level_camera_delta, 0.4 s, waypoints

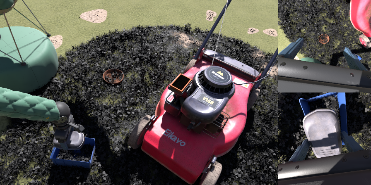R -270 897 480, 0 100 0, -9 0 -100, 87. L 109 407 1133, 0 100 0, 15 0 -99, 110. Camera 1060, 6 75 66, 100 -7 0

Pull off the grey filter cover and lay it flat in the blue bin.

R481513493500500500490 L500500500500500500500
